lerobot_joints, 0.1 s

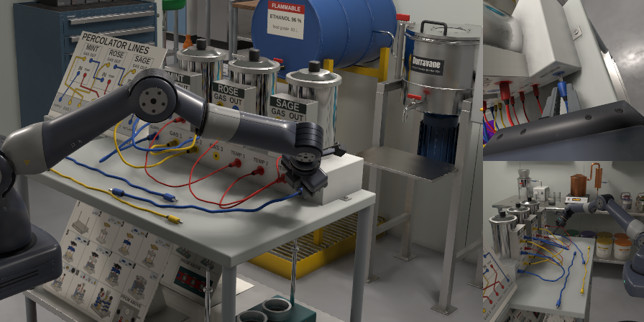R joints 41 71 32 44 74 -43, 672 -337 46, 53 42 -74, -1 -86 -50, 15. Torso joints 489. Base. Camera -716 -1407 703, 70 64 -32, 68 -73 2
{"j1.pos": 41.2, "j2.pos": 70.6, "j3.pos": 31.9, "j4.pos": 44.0, "j5.pos": 74.0, "j6.pos": -43.4, "grip.pos": 14, "t1.pos": 489.2, "forward.pos": 0.0, "left.pos": 0.0, "turn_left.pos": 0.0}

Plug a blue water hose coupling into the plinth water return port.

{"j1.pos": 40.5, "j2.pos": 72.5, "j3.pos": 27.9, "j4.pos": 43.7, "j5.pos": 74.9, "j6.pos": -41.5, "grip.pos": 0, "t1.pos": 489.2, "forward.pos": 0.1, "left.pos": 0.0, "turn_left.pos": 0.0}
